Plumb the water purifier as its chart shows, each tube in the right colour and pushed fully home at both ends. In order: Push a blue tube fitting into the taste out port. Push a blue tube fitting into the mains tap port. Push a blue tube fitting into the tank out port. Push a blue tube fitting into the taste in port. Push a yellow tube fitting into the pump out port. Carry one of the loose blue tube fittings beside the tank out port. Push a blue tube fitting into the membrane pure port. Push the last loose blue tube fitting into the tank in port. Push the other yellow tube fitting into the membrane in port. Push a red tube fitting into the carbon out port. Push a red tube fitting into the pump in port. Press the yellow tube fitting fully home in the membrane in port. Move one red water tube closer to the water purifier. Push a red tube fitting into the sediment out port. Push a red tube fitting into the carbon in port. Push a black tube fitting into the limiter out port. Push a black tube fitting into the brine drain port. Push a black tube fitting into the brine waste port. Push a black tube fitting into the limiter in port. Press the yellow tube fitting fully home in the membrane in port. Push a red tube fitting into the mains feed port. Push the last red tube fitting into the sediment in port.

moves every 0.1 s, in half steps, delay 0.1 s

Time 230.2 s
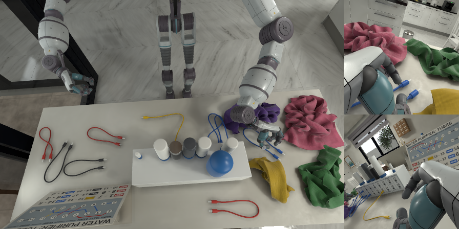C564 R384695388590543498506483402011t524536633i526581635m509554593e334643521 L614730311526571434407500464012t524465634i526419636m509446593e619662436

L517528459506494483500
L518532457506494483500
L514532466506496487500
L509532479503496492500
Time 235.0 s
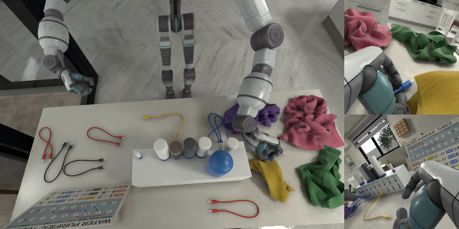C564 R384695388590543497506483402011t524536633i526581635m509554593e334643521 L612742299516571431403500477006t524461633i527424635m509446593e610667432

L508502503t500498500i500505500e507494500
L508502503t500498500i501505500
Lt500497500i501505500
Lt500496500i501505500
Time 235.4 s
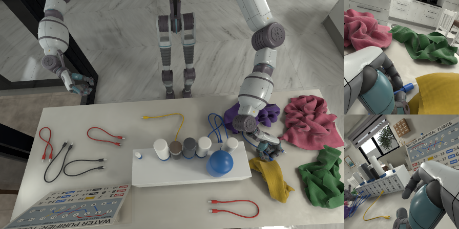C564 R384695388590543497506483402011t524536633i526581635m509554593e334643521 L614742299516571431403500477002t524459633i527429636m509446593e611667432

Lt500496500i500499500
Lt500495500
Lt500495499
Lt500495499
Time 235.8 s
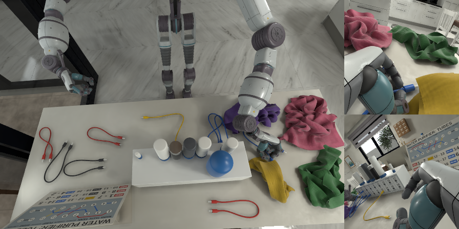C564 R384695388590543497506483402011t524536633i526581635m509554593e334643521 L614742299516571431403500477000t524456634i527428636m509446593e611667432

Lt500495499m500500499
hold
Lt500503499i500500499
Lt500508499i499496499
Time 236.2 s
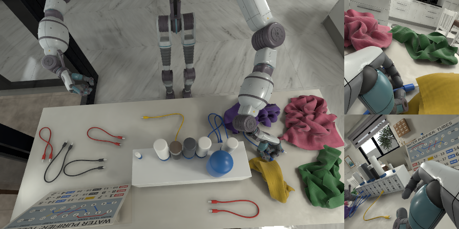C564 R384695388590543497506483402011t524536633i526581635m509554593e334643521 L614742300516571431403500477000t524453634i527427636m509445593e611667432

Lt500512499i498492498
Lt499511499i498492499
Lt500505500i500496500
Lt500500501i500499501
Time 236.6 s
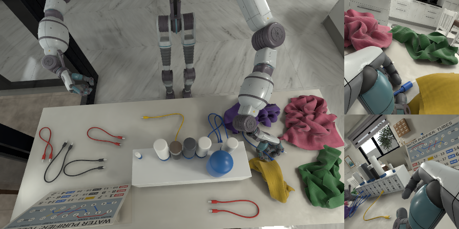C564 R384695388590543497506483402011t524536633i526581635m509554593e334643521 L614742300516571431403500477013t524466632i526419635m509446593e611667432

hold
hold
Lm500500501
hold
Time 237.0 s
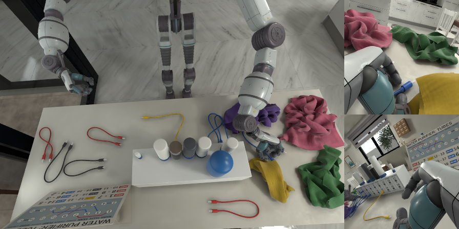C564 R384695388590543497506483402011t524536633i526581635m509554593e334643521 L614742300516571431403500477012t524465633i526419635m509446593e611667432

L500498500t500499500
L501484503
L499468509
L493458526
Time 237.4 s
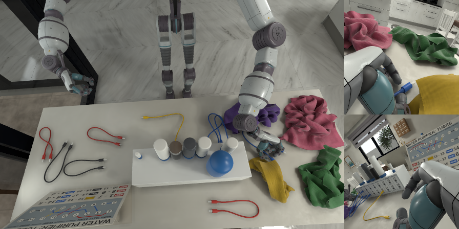C564 R384695388590543498506483402011t524536633i526581635m509554593e334643521 L614738300516571431403500477012t524464633i526419635m509446593e613666433

L489460543
L491470544
L494476534e522510533
L495488518e509514523
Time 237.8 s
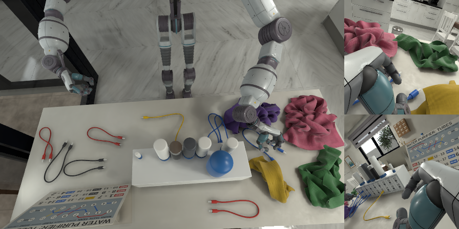C564 R384695388590543497505483402011t524536633i526581635m509554593e334643521 L612731309516571431403499477012t524464633i526419635m509446593e620666440

L498498506e502508508
hold
hold
L504500505500494500500
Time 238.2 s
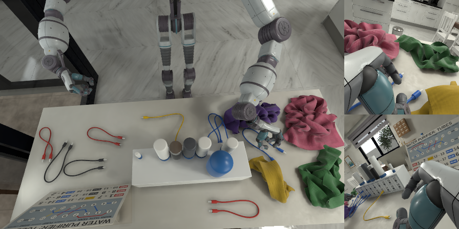C564 R384695388590543497505483402011t524536633i526581635m509554593e334643521 L611731310516571431403499477012t524464633i526419635m509446593e621667441

L510500511500488500500
L513500513500480500500e479518499
L517500518500476500500e469530499
L518502521501470498500e462536500
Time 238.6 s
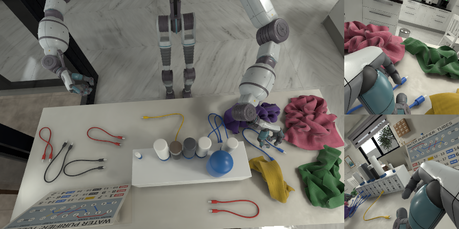C564 R384695388590543498506483402011t524536633i526581635m509554593e334643521 L614730313524571434406499465011t524464633i526419635m509446593e617670441

L521498523501468498500e456534495
L519500522501468498500e454532494
L518496516499472497500e457526494
L514504516501478498500e464524493
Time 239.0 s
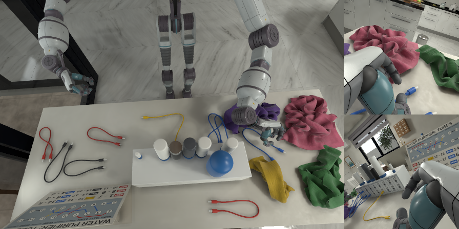C564 R384695388590543497506483402011t524536633i526581635m509554593e334643521 L619730317537571440415499447011t524464633i526419635m509446593e611675441

L510500511500484500500e473516494
L506500506498490499500
hold
hold
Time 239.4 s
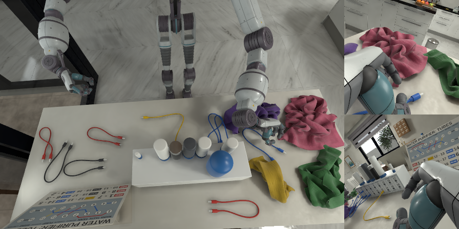C564 R384695388590543498506483402011t524536633i526581635m509554593e334643521 L621730319543571444421499439011t524464633i526419635m509446593e605679440

hold
L512508484500496500500e480504487
L524520470502494501500e458504473
L528530461502494501500e449494460
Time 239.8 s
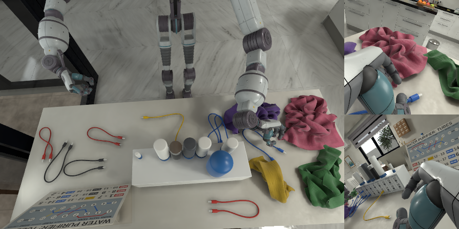C564 R384695388590543498506483402011t524536633i526581635m509554593e334643521 L623732316544571445422500437011t524464633i526419635m509446593e601679437

L529530459501492498500e452482453
L522534469e458482459
L513536480500498500500e468490472
L506522490
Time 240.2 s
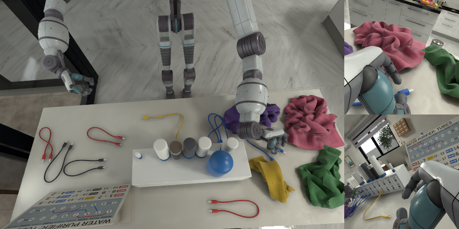C564 R384695388590543498506483402011t524536633i526581635m509554593e334643521 L628739309546571447425500434011t524464633i526419635m509446593e592676429

L501518498
L500516500
L500514500m500500499
L500514500
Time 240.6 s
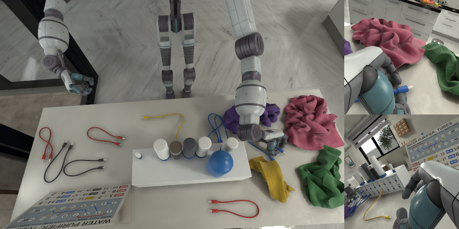C564 R383695388590543497506483402011t524536633i526581635m509554593e334643521 L629741309547571447425501434011t524464633i526419635m508446593e590676428

hold
hold
Lt500501500
L501512498498498499500
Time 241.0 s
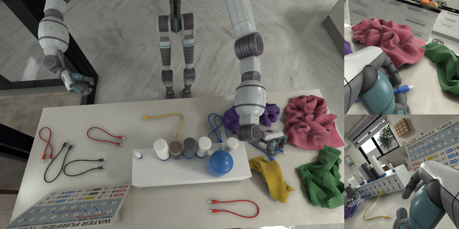C564 R383696388590543498506483402011t524536633i526581635m509554593e334643521 L629741309547572448425502434011t524464633i526419635m508446593e590676428

L501510498505500492500
L499508497511500483500m501500501
L501508498509500487500
R501502498 L501502498500500500500t498500501
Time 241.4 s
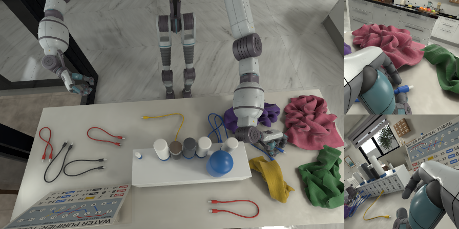C564 R383696388590543498506483402011t524536633i526581635m509554593e334643521 L629741309551571451425508434011t526464633i526419635m509446593e587674425

L501502498t497501501
R501500498 Lt497501501
Lt497501501
Lt497501501m499500500
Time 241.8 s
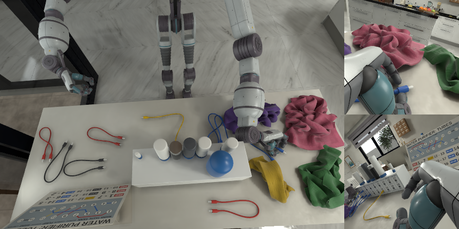C564 R384696388590543497506483402011t524536633i526581635m509554593e334643521 L629741309551571451425509434011t525464633i526419635m509446593e587675425

Li500501500
L501508498t498497500i500504500
L501514498t499496500i500505500
L500516500i500505500
Li501505500
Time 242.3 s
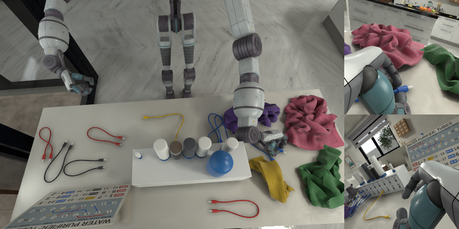C564 R383696389590543497506483402011t524536633i526581635m509554593e334643521 L629741309551571451425508434006t526461633i526423636m508446593e586674425

Li501505500
Lt498498501i501505500
Lt497497501i500505500
L501510498t498496499i501505497m500500499
